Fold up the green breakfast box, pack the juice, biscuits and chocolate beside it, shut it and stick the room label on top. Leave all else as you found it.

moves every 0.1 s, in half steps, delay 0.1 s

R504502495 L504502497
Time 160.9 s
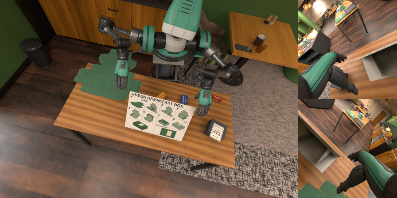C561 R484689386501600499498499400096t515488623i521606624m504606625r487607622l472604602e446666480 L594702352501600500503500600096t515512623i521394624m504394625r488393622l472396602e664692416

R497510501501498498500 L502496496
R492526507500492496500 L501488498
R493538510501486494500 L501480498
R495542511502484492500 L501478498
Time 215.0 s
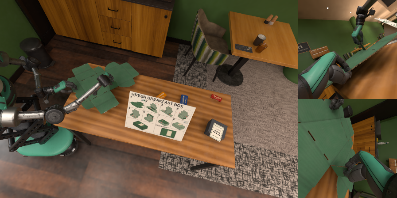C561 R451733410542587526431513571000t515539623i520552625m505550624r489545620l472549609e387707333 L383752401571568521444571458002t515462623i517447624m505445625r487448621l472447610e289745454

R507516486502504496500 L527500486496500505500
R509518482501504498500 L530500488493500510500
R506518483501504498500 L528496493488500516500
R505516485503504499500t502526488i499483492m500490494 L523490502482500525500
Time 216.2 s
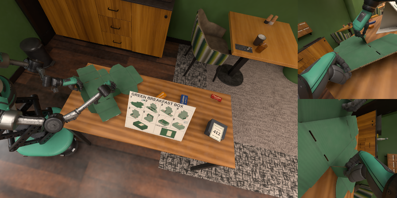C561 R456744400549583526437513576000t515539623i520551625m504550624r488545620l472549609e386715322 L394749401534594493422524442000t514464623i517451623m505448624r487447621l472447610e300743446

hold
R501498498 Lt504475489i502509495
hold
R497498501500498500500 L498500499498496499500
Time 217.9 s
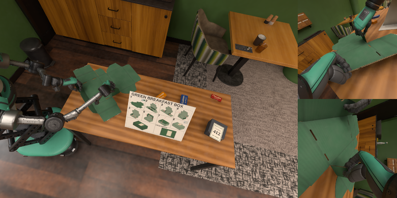C561 R454745402547583530432513572001t515537624i521553626m504551624r488545620l472550609e385715324 L392749400530595492425518436000t514464623i520451623m505448624r487446621l472448609e303742443

Rt500498500m500503500r500504500l500504500
Rt500492500i500511499m500510500r499514501l500510500 Ll500501500
Rt500486501i500517500m500516501r500517502l500518500 Lt504476490
Rt500483500i500514499m500519501r500519501l500520500 Ll500499500
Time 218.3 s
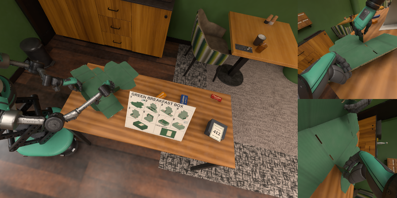C561 R454745402547583530432513572013t515532624i521560626m504559624r487555620l472558609e385715324 L392749400530595492426518436000t515463623i521450623m505448623r487448620l473449609e303742443

Rt500482500i500517500m500519501r501518501l500522500
Rt500482500i500517500m500518501r500519501l500520500
Rt500481500i500519500m500517500r500522500l501516499
Rt500484501i500517500m500518500r500517500l501513497
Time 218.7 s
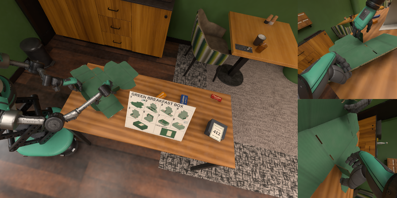C561 R454745402547583530432513572058t515509624i521583626m504583626r488579622l472586610e385715324 L392749400530595492426518435000t515463623i521450623m505448623r487448620l473448609e303742443

Rt500482499i500516500m500518500r500521499l500514494
Ri500511500m500515500r500517500l500511495
Ri500507499l500508496
Rt500497499i500504498l500504498
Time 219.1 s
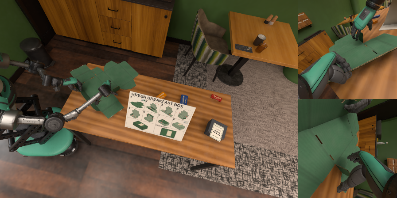C561 R454745402547583530432513572096t515489623i521602625m504604626r488604622l472602604e385715324 L392749400530595492426518436000t515463623i521450623m505448623r487448620l473448609e303742443

hold
Rt500499500
hold
hold
hold
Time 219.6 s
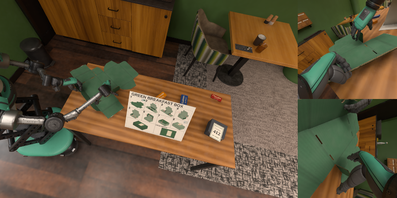C561 R454745402547583530432513572096t515487623i521602626m504606625r488606622l472604602e385715324 L392749400530595492426518436000t515463623i521450623m505448623r487448620l473448609e303742443

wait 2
R496490498 Lm500507496r501506497l500501500
R492472494
R488458492499502502500
R486454493500506504500
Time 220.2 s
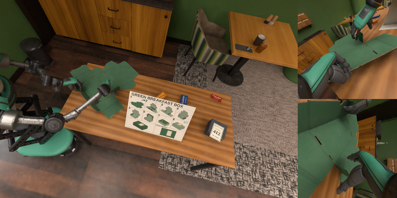C561 R453742402547583530431513572096t515488623i521601626m504606625r488606622l472604602e386715323 L392749400530595492426518436000t515463623i521450623m505448623r487448620l473449609e303742443

R486460498503516512500
R486470502504526524500
R486480507504534529500 Li500504499l500499500
R489486510505536531500
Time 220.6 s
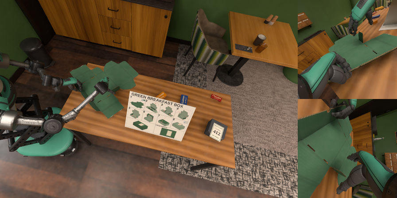C561 R450734401541587526439505579096t515488623i521601626m504606625r488606622l472604602e386714321 L392749400530595492426518436000t515463623i521450623m505448623r487448620l473449609e303742443

R489492510505536531500
R490496511505536531500
R491498509505536531500
R491498509505534531500
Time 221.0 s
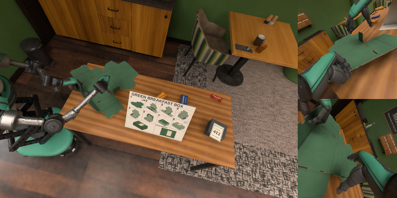C561 R447732403526594520463491593096t515488623i521601626m504606625r488606622l472604602e386715322 L392749400530595492426518436000t515463623i522450624m505448623r487448620l473448609e303742443

R489498510505534531500
R489500510505536531500
R491500509505536531500
R492502507505536531500
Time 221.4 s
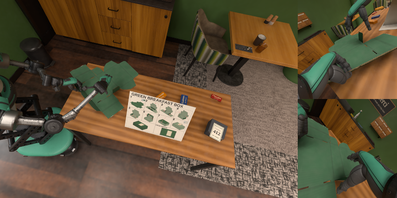C561 R444732404510598519488482598096t515488623i521601626m504606625r488606622l472604602e385717322 L392749400530595492426518436000t516463623i522450624m505448623r487448620l473448609e303742443

R491504509505536531500
R491504509503536530500
R490506511503534530500e496508489
R489508510505534531500e494512488
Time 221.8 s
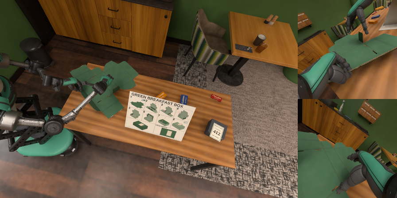C561 R442733407490597523523480595096t515488623i521601626m504606625r488606622l472604602e384719321 L392749400530595492426518436000t515463623i522450624m505448623r487448620l473448609e303742443

R489514510505536531500e490518489
R489520510505536531500
R485534513505532527500
R484554515503524521500
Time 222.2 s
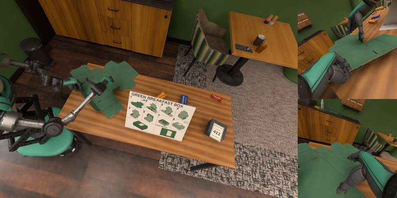C561 R439736409474591531551486585096t515488623i521601626m504606625r488606622l472604602e382723319 L392749400530595492426518436000t516463623i522450624m505448623r487448620l473448609e303742443

R486566515501514512500
R489566515500506504500
R490558511
R495546506
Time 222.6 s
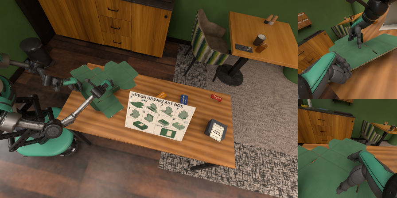C561 R436749413468588536562491578096t515488623i521601626m504606625r488606622l472604602e379729318 L392749400530595492426518436000t516463623i522450624m505448623r487448620l473448609e303742443

R497538501
R498532499
R498524499 Lm500508495r502507496l500501500
R497516501
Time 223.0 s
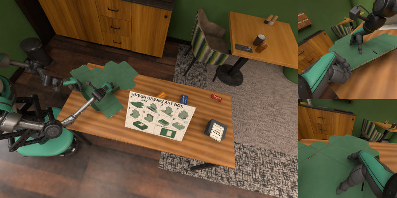C561 R435757413469588536563491577096t516487623i521601626m504606625r488606622l472604602e377732319 L392749400530595492426518436000t516463623i522450624m505448623r487448620l473448609e303742443

Lt504475489i499507498m500510495
Rt497502501 Lr500505497
Rr498501499
Rt497503501 Lt502486496i499503499m501505498r500502499
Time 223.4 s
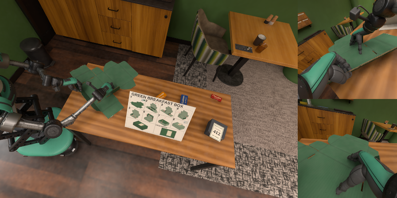C561 R435757413469588536563491577096t517486622i521601626m504606625r489606622l472604602e377732319 L392749400530595491426518436000t515463623i521450625m504448623r488449619l473449609e303743443

Rt497504501 Lt500499500i500499500m501500500r501500500
Lt500501500m500498500r500499500l500499500
Rt497505501 Lt500501499i501498499r500498500l500498500
Rt496505501r498500501 Lt501500499i500497500m500497500r500497500l500497500
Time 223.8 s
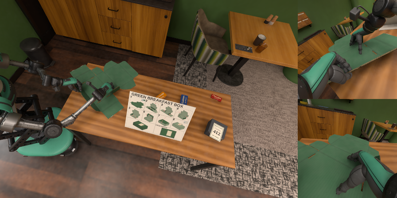C561 R435758413469588535562491578096t516487623i521601626m504606625r488608621l472604602e377732319 L392749400530595491426517435004t515467624i521449625m504448623r488449619l473449609e303743443

L502498501t501500499i500496500m500497500r500496501l500496500
Rr498498501 Lt501505500i500488501m500490501r500490501l499489500
Rr498498501 Lt501512500i500485501m500487501r500485502l498482501
R500514500t496504501 Lt501518499i500483501m500483501r500481502l499481501
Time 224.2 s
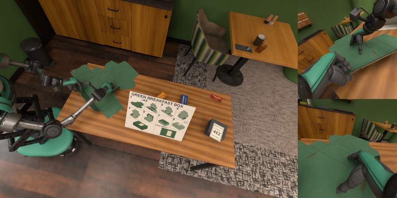C561 R435758413469588536563491577096t516487623i521601626m504606625r488609621l472604602e377732319 L392749399530595491426517435018t515473624i522441625m504440624r488441620l473440609e303742443

Rr498497501 Lt501522498i500479500m500482501r500480501l501482501
Rt495504501 Lt501525497i500479500m500481501r500485501l500482500
Lt501525497i499480500m500479501r500481500l501483498
Rr498497501 Lt500516499i499482500m500480500r499481500l500485496
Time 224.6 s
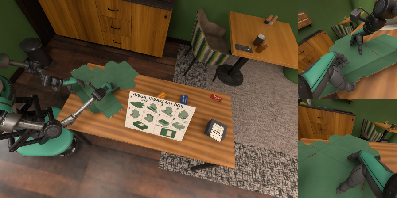C561 R435758414469588536563490577096t516487623i521601626m504606625r488608621l472604602e377732319 L392749400530595491426517435063t516497623i522419625m504420625r488420622l473418610e303742443

Lt500506501i500483499m500481500r499481499l500486494
Rt495505501r498496502 Li500488498m500487499l500490496
Rt494505501 Lt499499501r500493500l499493496
Lr500496500l499496498
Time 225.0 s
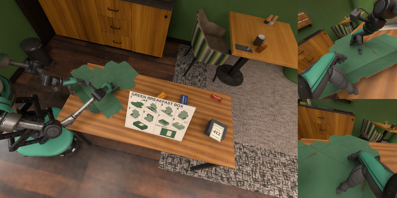C561 R435758414469588536563490577096t516487623i521601626m504606625r487608621l472604602e377732319 L392749400530595491426517435096t516512623i521396625m504395625r487396621l473399604e303742443

Li500497499
Rr499495501
hold
L504502506499500493500
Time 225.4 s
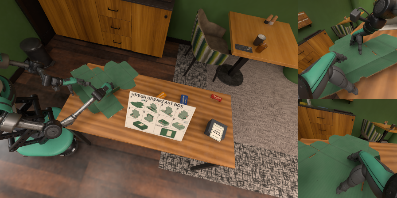C561 R435758414470588536563490577096t516488623i521601626m504606625r488608622l472604602e376732319 L392749400530595491426517435096t515512623i521396625m504394625r487393622l472396602e303742443

Rt494505501 L506502516493498481500
Rt493505501 L510500525490498475500
Rr498494502 L514496531490498475500
L524496534495498478500
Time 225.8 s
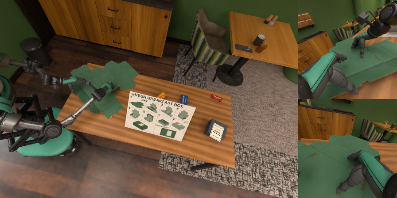C561 R435758414469588536563490577096t516488623i521601626m504606625r488608621l472604602e377732319 L393748402540591487429523434096t515512623i521395625m504394625r487393622l472396602e298744446

L535496539501496483500
L542502542508492484500t499494502
L545510546513488482500t499489504e503494508
Rt496500500r500496501 L544524543516486481500t501482507e502496505
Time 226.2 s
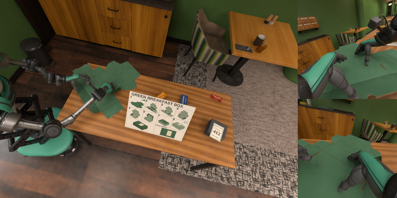C561 R435757413469588536563490577096t512493624i521601626m504606625r486605622l472604602e377732319 L400747410554583489435533432096t514526617i521395625m504394625r487393622l472396602e295745449

Rt498497499 L541538539515488483500t502480508
Rt500496499r501498500 L531536528510492489500t505478508
Rt501496499r501499500 L519520516t507477508
Rt501496499 L514506509503496495500t508475508
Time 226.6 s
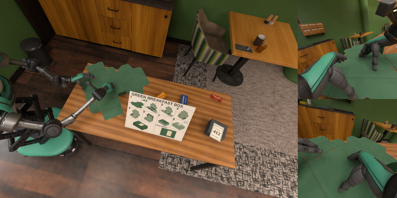C561 R435757413469588535563491577096t511491624i521602626m504606625r487605622l472604602e377732319 L407752417561579498442543431096t510521619i521395625m504394625r487393622l472396602e294745450

Rt501496499r500499500 Lt509477507
Rt501497499 Lt509479506
Rt501498499 Lt509482505
hold
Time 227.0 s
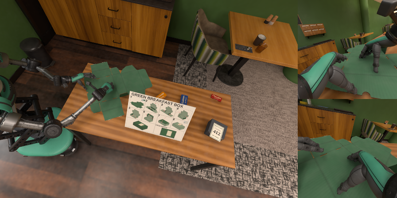C561 R435758413469588536563491577096t514487623i521602626m504606625r488608621l472604602e377732319 L407752418562578499443544431096t513509624i521395625m504394625r487393622l472396602e294745450

Rt501499500 Lt508487503
Rr500495502 Lt507489502
L503496499t502492501i500506501m500506501r500506500l500504502
Rt500501501r500494502 L495484496t500492500i500511501m500512500r500511500l501508504
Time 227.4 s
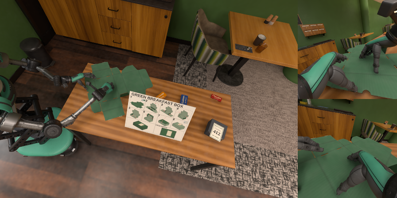C561 R435758413469588536563490577096t515486622i521602626m504606625r488609621l472604602e377732319 L407752418562578499443544431096t515507625i521395625m504394625r487393622l472396602e294745450

L490474493t500502499i500510500m500512500r500512500l501508504
Rr499494502 L486470491i500507499m500511500r500512500
R490512498501496503500t500503501 L479474483503500499500i500507499m500512500r500512500l500507503
R480512495501492503500 L471488473507502499500i500511500m500512500r500512500l500510503e496502500
